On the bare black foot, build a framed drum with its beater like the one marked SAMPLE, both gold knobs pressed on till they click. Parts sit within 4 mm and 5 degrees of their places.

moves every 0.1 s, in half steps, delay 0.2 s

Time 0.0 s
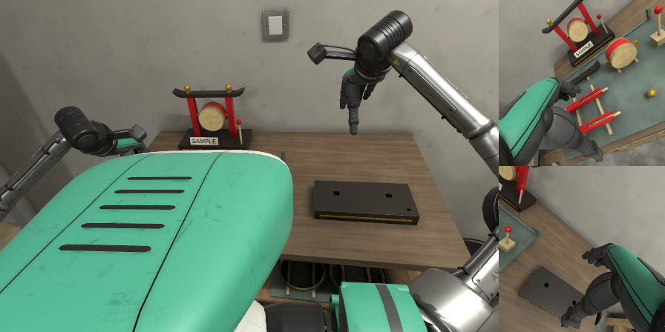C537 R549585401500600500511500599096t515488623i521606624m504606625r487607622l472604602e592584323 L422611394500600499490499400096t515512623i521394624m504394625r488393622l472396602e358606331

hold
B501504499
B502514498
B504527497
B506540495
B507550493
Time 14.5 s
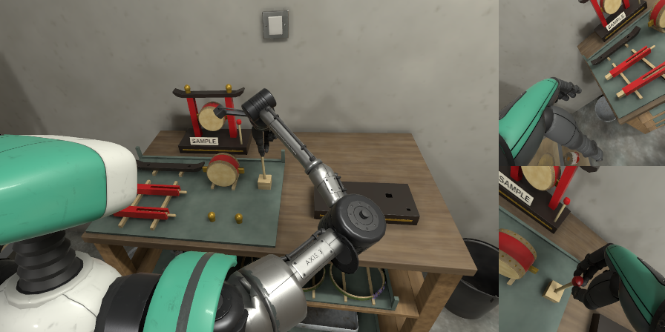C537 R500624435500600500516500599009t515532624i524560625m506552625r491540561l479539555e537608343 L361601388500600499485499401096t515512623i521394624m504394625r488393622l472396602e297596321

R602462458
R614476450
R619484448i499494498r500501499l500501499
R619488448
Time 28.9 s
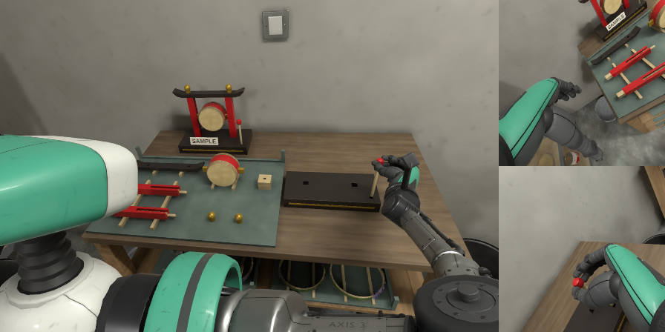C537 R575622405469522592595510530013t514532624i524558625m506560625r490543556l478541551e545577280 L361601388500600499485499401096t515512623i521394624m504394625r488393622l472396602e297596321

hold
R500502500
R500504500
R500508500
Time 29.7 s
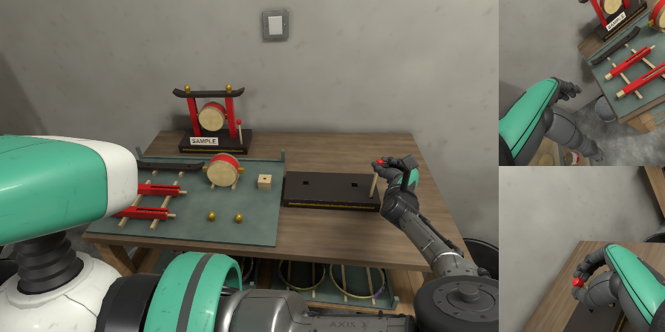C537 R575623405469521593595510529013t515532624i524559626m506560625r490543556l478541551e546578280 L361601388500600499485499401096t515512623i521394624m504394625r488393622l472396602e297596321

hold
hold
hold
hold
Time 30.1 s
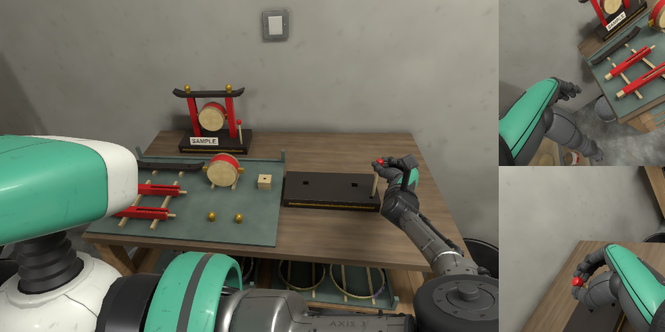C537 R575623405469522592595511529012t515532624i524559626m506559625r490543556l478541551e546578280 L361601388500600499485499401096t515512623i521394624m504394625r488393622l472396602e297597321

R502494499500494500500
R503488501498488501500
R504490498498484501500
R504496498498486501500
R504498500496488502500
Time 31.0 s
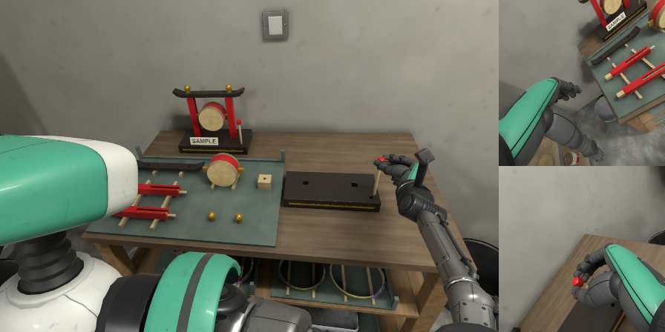C537 R576622405456524587590513542012t515532624i524559626m506559625r490543556l478541551e548594274 L361601388500600499485499401096t515512623i521394624m504394625r488393622l472396602e297596321

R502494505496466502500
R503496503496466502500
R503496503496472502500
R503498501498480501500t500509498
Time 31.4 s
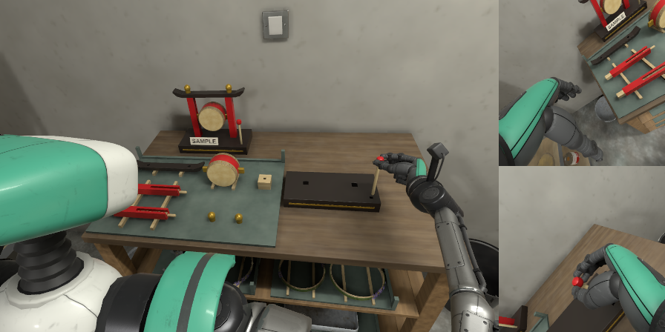C537 R575622405440525576580516558012t515532624i524559626m506559625r490543556l478541551e550605278 L361601388500600499485499401096t515512623i521394624m504394625r488393622l472396602e297596321

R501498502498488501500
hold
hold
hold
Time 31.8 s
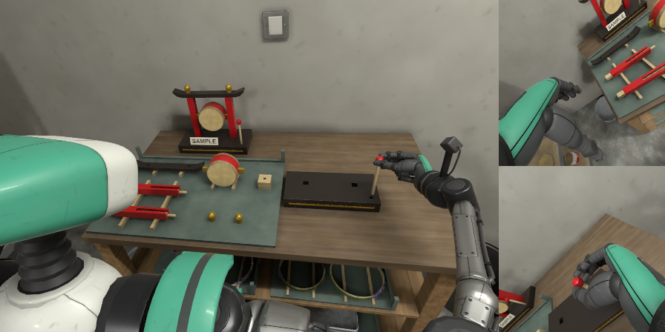C537 R575622406429526565570518569012t514532624i524559626m506560625r490543556l478541551e551605284 L361601388500600499485499401096t515512623i521394624m504394625r488393622l472396602e297596321

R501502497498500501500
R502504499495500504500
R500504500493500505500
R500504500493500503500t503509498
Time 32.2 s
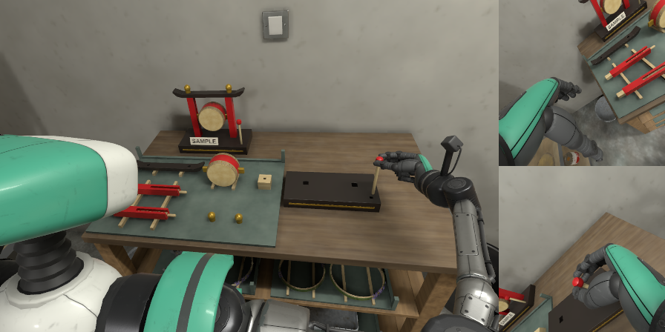C537 R575622405428526565569519569012t513532624i524559626m506560625r490543556l478541551e551605284 L361601388500600499485499401096t515512623i521394624m504394625r488393622l472396602e297596321

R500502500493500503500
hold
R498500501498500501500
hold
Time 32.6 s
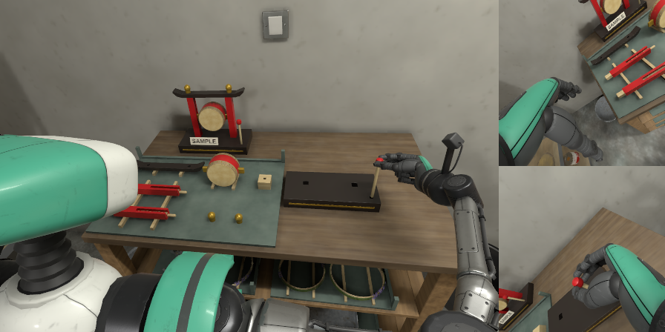C537 R576623405427527563569524568012t514532624i524559626m506560625r490543556l478541551e552605285 L361601388500600499485499401096t515512623i521394624m504394625r488393622l472396602e297596321

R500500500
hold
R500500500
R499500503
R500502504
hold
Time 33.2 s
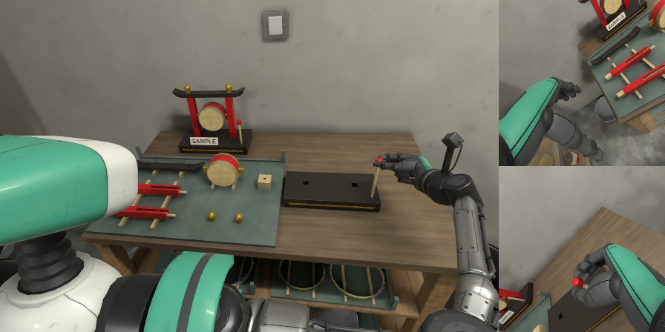C537 R576623406427527563569525568012t514532624i524559626m506560625r490543556l478541551e552605285 L361601388500600499485499401096t515512623i521394624m504394625r488393622l472396602e297596321

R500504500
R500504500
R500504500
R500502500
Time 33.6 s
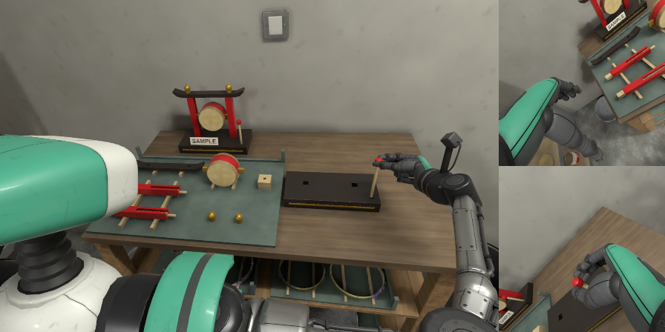C537 R575623406427527563569525568012t514532624i524559626m506560625r490543556l478541551e552605286 L361601388500600499485499401096t515512623i521394624m504394625r488393622l472396602e297596321

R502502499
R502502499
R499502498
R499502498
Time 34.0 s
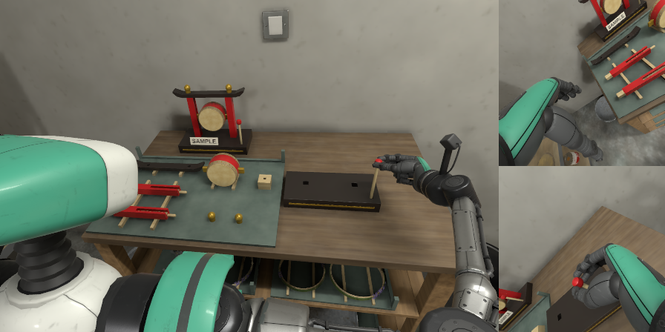C537 R575624406427527563569525568012t514532624i524559626m506560625r490543556l478541551e552605286 L361601388500600499485499401096t515512623i521394624m504394625r488393622l472396602e297596321

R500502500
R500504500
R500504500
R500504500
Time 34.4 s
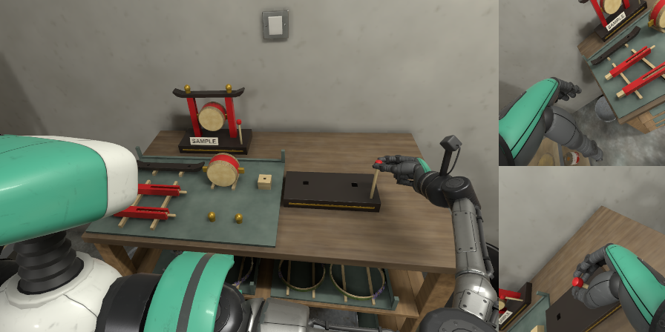C537 R576625406427527563569525568012t514532624i524559626m506560625r490543556l478541551e552605286 L361601388500600499485499401096t515512623i521394624m504394625r488393622l472396602e297596321

R500504500
R500508500
R500510500
R499510498
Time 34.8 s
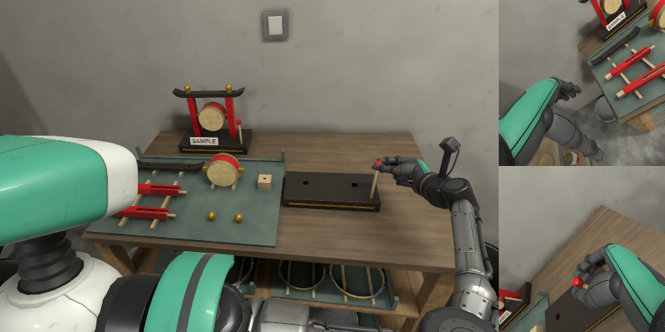C537 R576626406427527563569525568012t514532624i524559626m506560625r490543556l478541551e552605286 L361601388500600499485499401096t515512623i521394624m504394625r488393622l472396602e297596321

R499512498
R500512500
R500510500
R500510500
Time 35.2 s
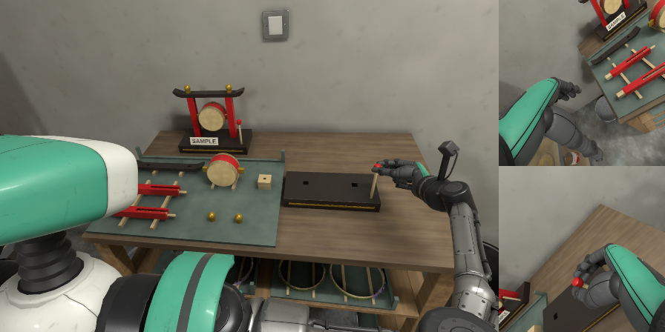C537 R575628406427527563569525568012t514532624i524559626m506560625r490543556l478541551e552605286 L361601388500600499485499401096t515512623i521394624m504394625r488393622l472396602e297596321

R500512500
R500512500
hold
R500498500
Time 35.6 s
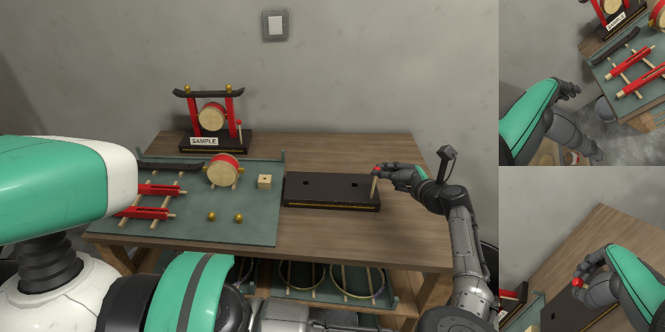C537 R576631406427527563569525568012t514532625i524559626m506560625r490543556l478541551e552605286 L361601388500600499485499401096t515512623i521394624m504394625r488393622l472396602e297596321

R500498500
hold
hold
hold
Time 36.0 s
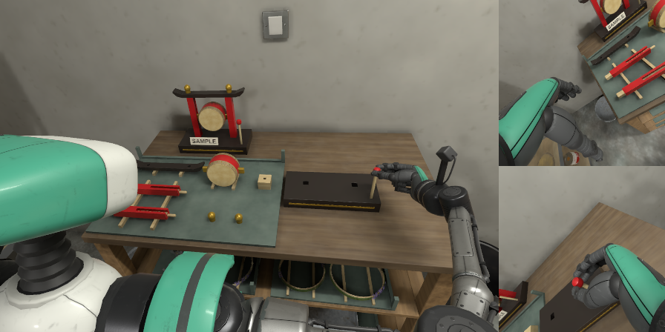C537 R576631406427527563569525568012t514532625i524559626m506559625r490543556l478541551e552605286 L361601388500600499485499401096t515512623i521394624m504394625r488393622l472396602e297596321

hold
R498502496
R498502495
R498502496
hold
Rm500498499
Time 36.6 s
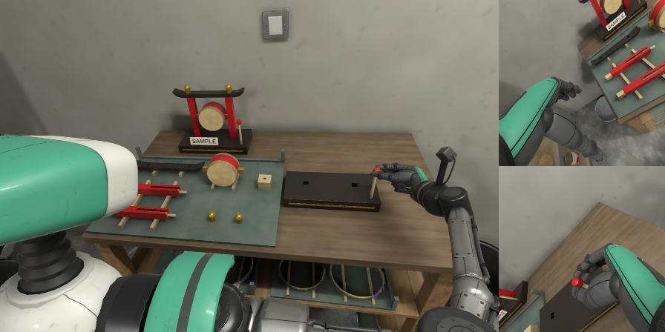C537 R575631406428527563569525568012t514532625i524559626m506559625r490543556l478541551e552605286 L361601388500600499485499401096t515512623i521394624m504394625r488393622l472396602e297596321

Rt502510497
Rt501508498i499495499m500499500
Rt500502500i500498500
Rt500499500i500501500m500501500
Rt500499500
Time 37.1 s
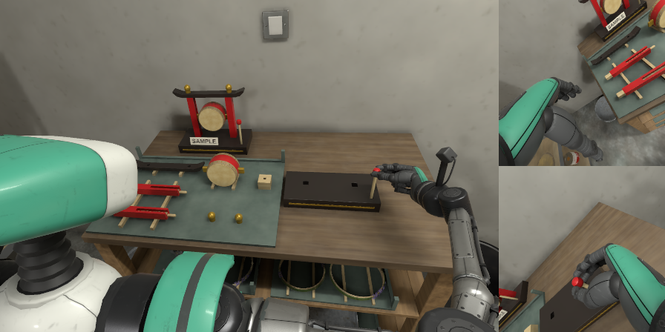C537 R575631406428527563569525568013t514532624i524559626m506560625r490543556l478541551e552605286 L361601388500600499485499401096t515512623i521394624m504394625r488393622l472396602e297596321

Rt500498500i500502500m500502500
Rt500498500i500502500m500503500
Rt500495500i500507500m500506500r500499501l500499501
Rt501491499i500511499m500511500r500500503l501498503
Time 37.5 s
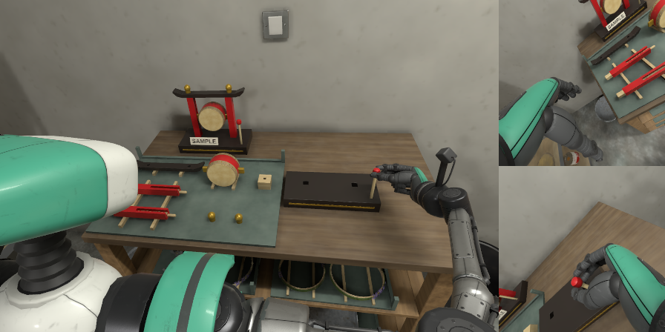C537 R575632406427527563569525568016t514530625i524561626m506561625r490543556l478541551e552605286 L361601388500600499485499401096t515512623i521394624m504394625r488393622l472396602e297597321

Rt501487499i500515499m500515500r500499504l501498505
Rt501489500i500512500m500512500r500498507
Rm500507500
Rr500500503l500500502
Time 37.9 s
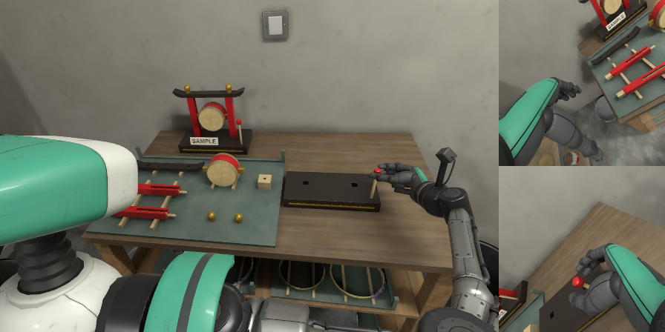C537 R575632406427527563569525568041t515519624i524575625m506575625r490542560l479539555e552605286 L361601388500600499485499401096t515512623i521394624m504394625r488393622l472396602e297596321

Rr500500502
Rr500500502l500500502
hold
Rr500499501l500500502
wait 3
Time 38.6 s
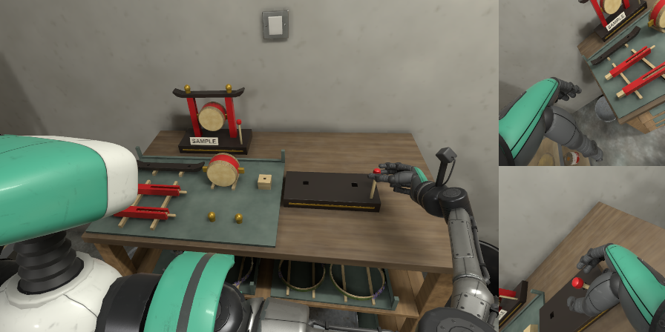C537 R575632406427527563569525568050t515514625i524579626m506579625r490540566l478539559e552605286 L361601388500600499485499401096t515512623i521394624m504394625r488393622l472396602e297596321

R504496494
R512492488
R523484479
R526478469500498500500
R503470453500488491500
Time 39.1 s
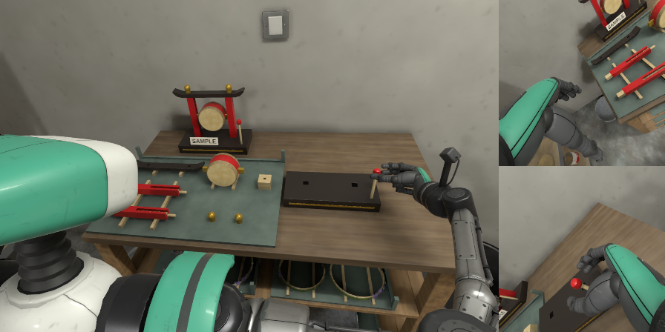C537 R577631404428527563569525568050t515514625i524579626m506579625r490540566l478539560e552605285 L361601388500600499485499401096t515512623i521394624m504394625r488393622l472396602e297596321

R474466441499474478500
R445466439501460467500
R421468441502446460500
R408470449505438456500
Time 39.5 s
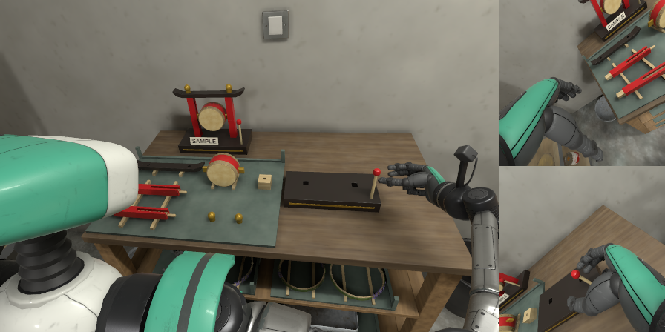C537 R576625393424535554562518576050t515514625i524579626m506579625r490540566l478539560e551605280 L361601388500600499485499401096t515512623i521394624m504394625r488393622l472396602e297597321

R400474456509436455500
R392480469511432456500
R388482479514430457500
R382486491517428460500
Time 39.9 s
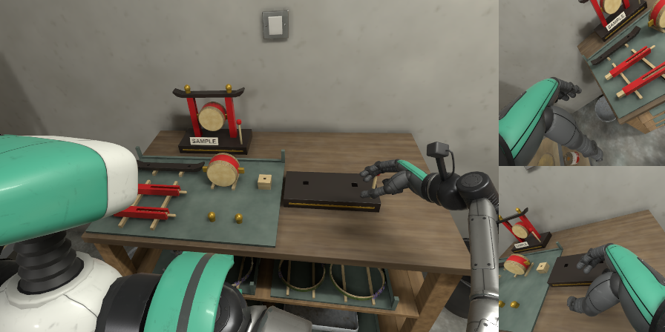C537 R556620382422559522527499596050t515514625i524579626m506579625r490540566l478539560e549605275 L361601388500600499485499401096t515512623i521394624m504394625r488393622l472396602e297596321

R381490498520426461500
R378492506521422464500
R378494510525422467500
R379498514527422473500
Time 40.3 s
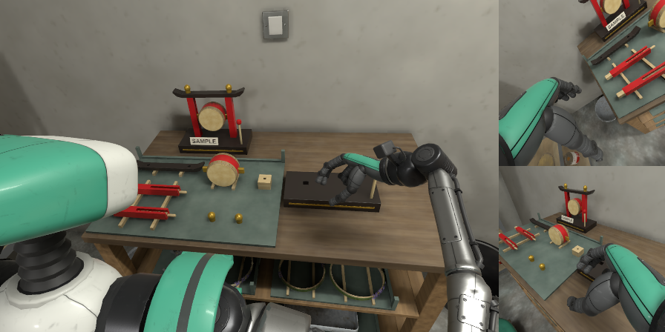C537 R532618379440579495473486595050t515514625i524579626m506579625r490540566l478539560e550604279 L361601388500600499485499401096t515512623i521394624m504394625r488393622l472396602e297597321

R382500515529422476500
R383504517531422480500
R384506518532424484500e499482597
R385508522532424488500e490478601
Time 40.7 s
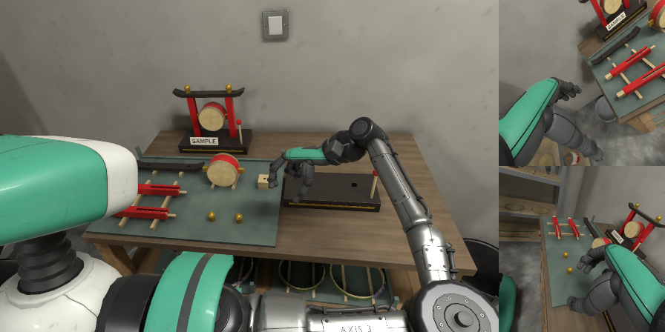C537 R508619381464592484423481561050t515514625i524579626m506579625r490540566l478539560e553602295 L361601388500600499485499401096t515512623i521394624m504394625r488393622l472396602e297597321

R387508521533424490500
R387512521533424494500
R390514522530426500500
R391516526530428504500
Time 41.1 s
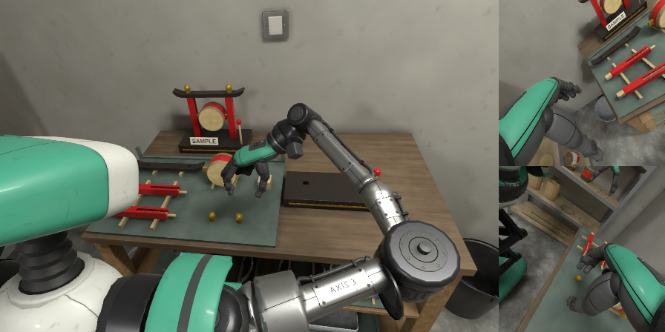C537 R484621386481598492402481505050t515514625i524579626m506579625r490540566l478539560e550598316 L361601388500600499485499401096t515512623i521394624m504394625r488393622l472396602e297597322

R392520528531430506500e445496598
R394520527530434509500e436498594
R396520526528436509500e426504591
R401522528525440511500e421510585
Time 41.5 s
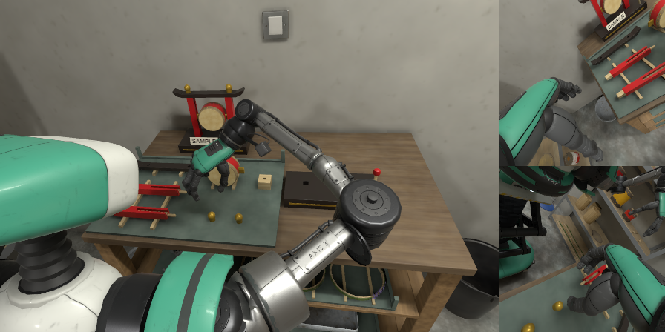C537 R464624391481598502412483456050t515514625i524579626m506579625r490540566l478539560e540597339 L361601388500600499485499401096t515512623i521394624m504394625r488393622l472396602e297597321

R410520529521446513500e422510571
R433514521516462511500
R459508511511478506500
R483504505506490504500
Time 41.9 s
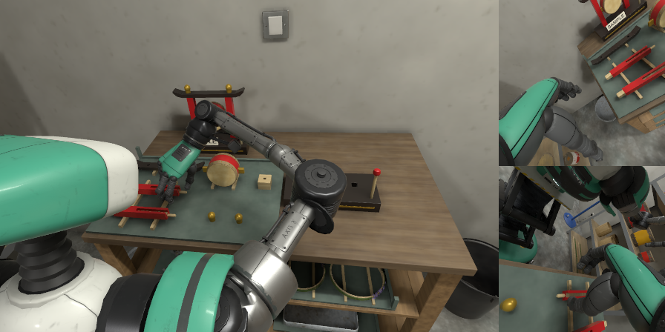C537 R440629398469595508444489418050t515514625i524579626m506579625r490540566l478539560e523598356 L360601388500600499485499401096t515512623i521394624m504394625r488393622l472396602e297597321

hold
R500500500500500500500
hold
hold
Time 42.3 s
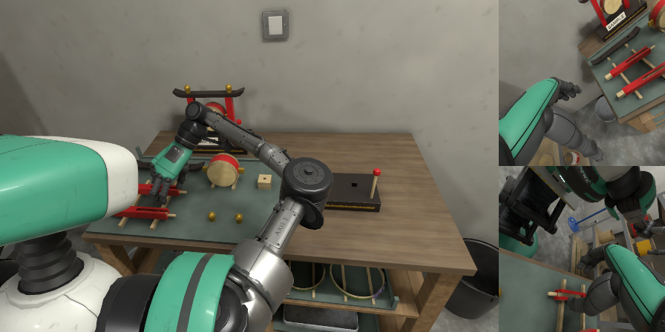C537 R437630399467594510450491414050t515514625i524579626m506579625r490540566l478539560e518600360 L361601388500600499485499401096t515512623i521394624m504394625r488393622l472396602e297597321

R496502502503496501500
R485514506507486501500e478522514
R469528514512474503500e457548526
R458542518514466507500e439568529
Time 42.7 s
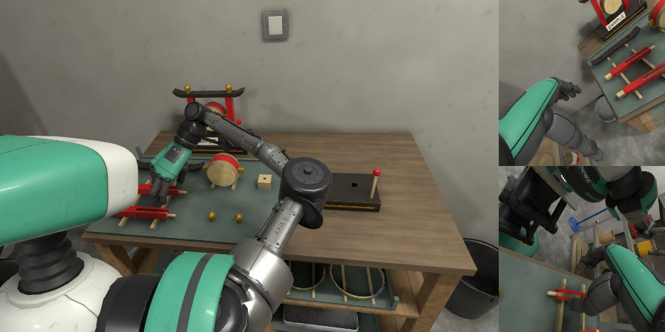C537 R436630399466594510452492413050t515514625i524579626m506579625r490540566l478539560e518600360 L361601388500600499485499401096t515512623i521394624m504394625r488393622l472396602e297597321

R453548518513464510500e431580526
R454548516511468510500e429580518
R463544510507476510500e439570509
R476530504504486509500e459546501
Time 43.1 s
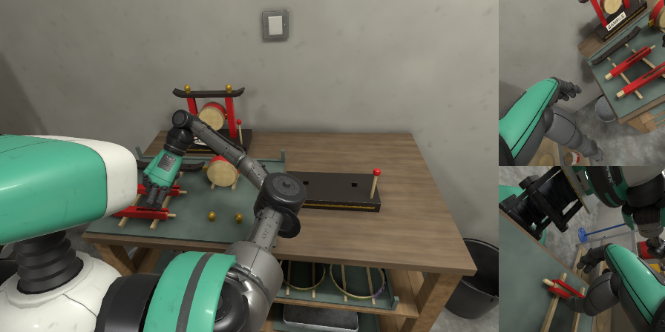C537 R427639403459591509475499403050t515514625i524579626m506579625r490540566l478539560e506612366 L360601388500600499485499401096t515512623i521394624m504394625r488393622l472396602e297596321

R489514500502494504500e481522497
hold
hold
hold
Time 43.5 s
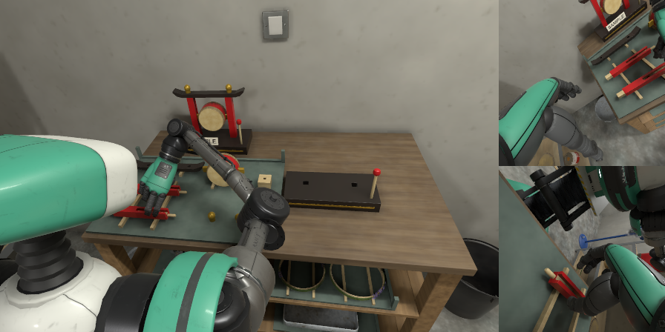C537 R422645404454588507484500401050t515514625i524579626m506579625r490540566l478539560e497623366 L361601388500600499485499401096t515512623i521394624m504394625r488393622l472396602e297596321

R503520501t500501500i500498500m500499500e508500499
R503538503503500501500t500505500i500495500m500495500e514498496
R503544503i500494500e516496497
R503538501t500505500i500494500m500495500e513494499
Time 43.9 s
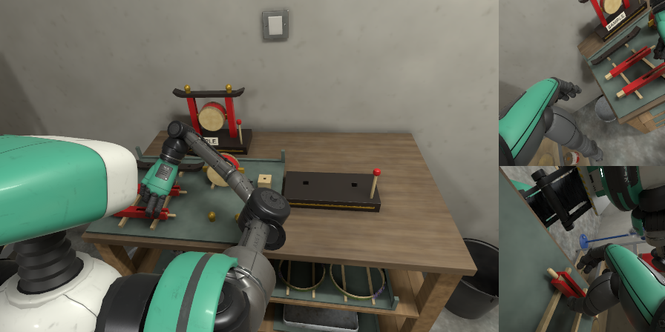C537 R423648404454588507484500401049t515514625i524578626m506579625r490540566l478539560e497623366 L360601388500600499485499401096t515512623i521394624m504394625r488393622l472396602e297596321

R500524500t500505500i500494500m500495500e506498499
Rt500505500i500494500m500495500
Rt500505500i500494500m500495500
Rt500505500i500493500m500495500
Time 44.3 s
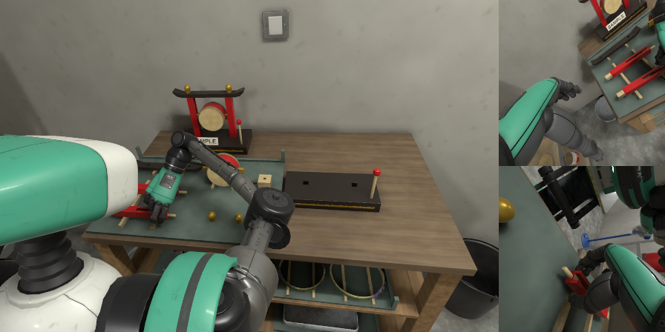C537 R423654404453588508484501401035t515521625i524570626m506572625r490540566l478539560e500622366 L361601388500600499485499401096t515512623i521394624m504394625r488393622l472396602e297596321

Rt499505500i500493500m500495500
Rt499505500i500493500m500495500
Rt500503500i500498500m500495500
Rt500501499i499499499m500495500
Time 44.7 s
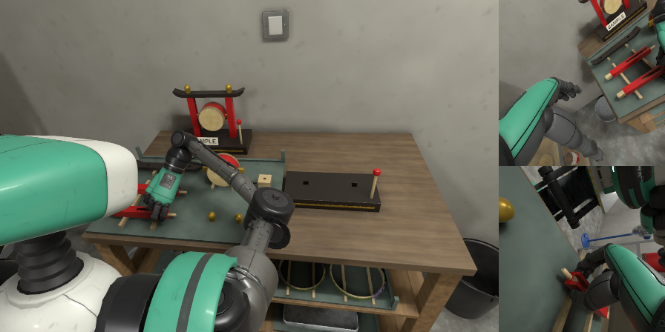C537 R423654404453588508484501401023t515526625i524563626m506565625r490540566l478539560e500622366 L361601388500600499485499401096t515512623i521394624m504394625r488393622l472396602e297596321

Rm500498500
Rt501513497i499492498m500496498r500500499l501500499
R502498499t502523494i499488497m500493496r500500497l501500497
R501488497t503530490i498485495m499489494
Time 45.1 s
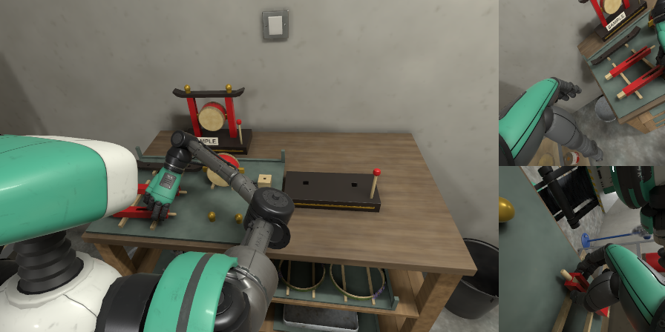C537 R423654404453588508484501401022t515525625i524562625m506562626r490540566l478539560e500622366 L361601388500600499485499401096t515512623i521394624m504394625r488393622l472396602e297596321

R502474499498500501500i497485495r500500497l501500497
R512452501492506501500m499488495r500500497l501501497
R525432507486516502500t504527491
R544426511476526504500r500500497l500500498
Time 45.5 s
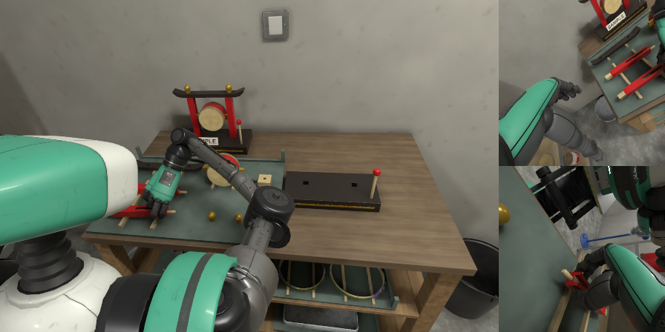C537 R423650404453588507483499401018t514528624i524561626m506562625r490540562l479539556e500622366 L361601388500600499485499401096t515512623i521394624m504394625r488393622l472396602e297596321

R560430513465534505500r500500497l500500498e535482491
R565436513461538506500
R566440515461540506500
R567444512461538506500r500501498l500501499
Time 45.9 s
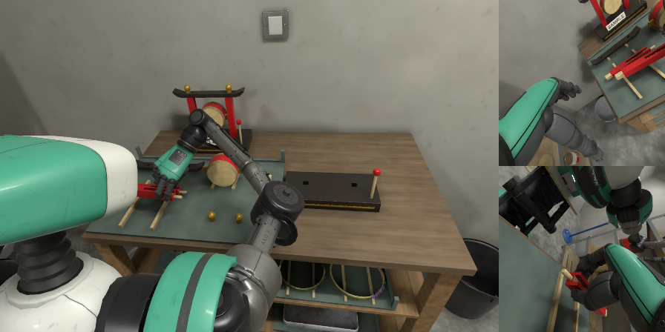C537 R433635406452588500464480409018t514528625i524561626m506562625r490540559l479540553e505618365 L361601388500600499485499401096t515512623i521394624m504394625r488393622l472396602e297596321

R567446512461538506500
R567448512461538506500
R567448514461540506500r499502499l500501499e545492474
R570448515461540506500e546488471
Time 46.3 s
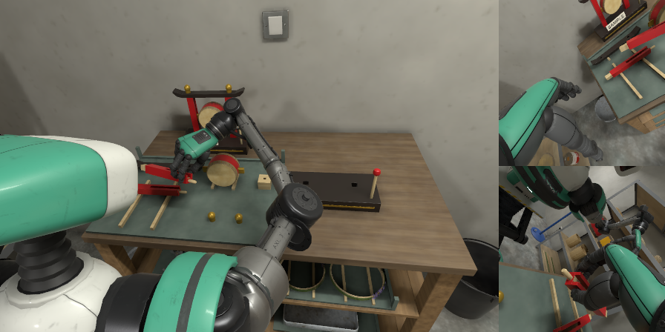C537 R447623409447584490442455432018t515528625i524561626m506562625r491541557l479541552e513617362 L361601388500600499485499401096t515512623i521394624m504394625r488393622l472396602e297596321

R572450514461538506500
R574454514461538506500
R574456514461540506500
R576456515461540506500e536504469
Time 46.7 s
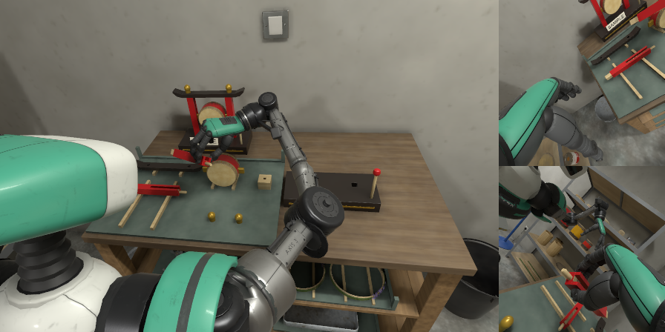C537 R462612412439577483430437467018t515528625i524561626m506562625r490542556l478542551e522615356 L361601388500600499485499401096t515512623i521394624m504394625r488393622l472396602e297596321

R578460514461538506500e528510470
R579466516461538506500e525512472
R579468516463538505500e523510472
R578474514463540505500
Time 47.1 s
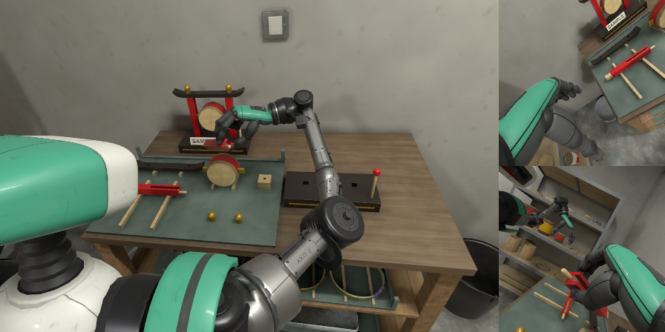C537 R478603415430569480429430508018t515528625i524561626m506562625r490542556l478542551e530616350 L361601388500600499485499401096t515512623i521394624m504394625r488393622l472396602e297597321

R575478513461540506500
R571486513461538506500
R569490513461538506500
R567494512461540506500
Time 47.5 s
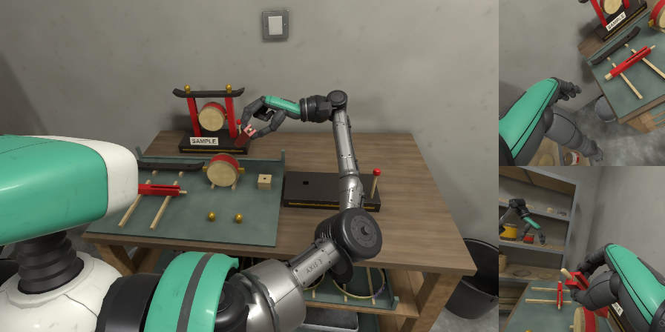C537 R494598418422561483440435547018t515528625i524561626m506562625r490542556l478542551e536617343 L361601388500600499485499401096t515512623i521394624m504394625r488393622l472396602e297597321

R564498511462540503500
R561504510462538503500t502527490m499488494r500501500
R561506510461538506500
R559510511461540506500e523482457
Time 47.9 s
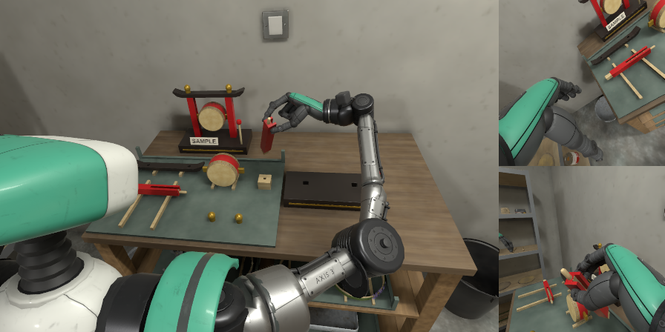C537 R508597421416554490460452578018t515528625i524561626m506562625r490542556l478542551e542615334 L361601388500600499485499401096t515512623i521394624m504394625r488393622l472396602e297597321

R557512510463540505500
R557514510462538503500
R557516510460538504500
R555522511463538505500
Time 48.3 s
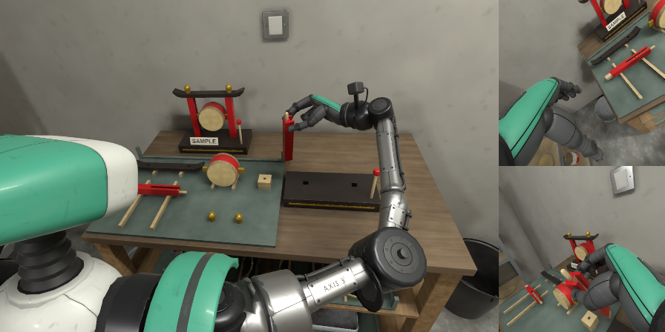C537 R520599424412548501487476596018t514528624i524561626m505562625r490543556l478542551e547612326 L361601388500600499485499401096t515512623i521394624m504394625r488393622l472396602e297596321

R550526509467536504500
R533526505477524502500
R514522502489510500500
R504514500
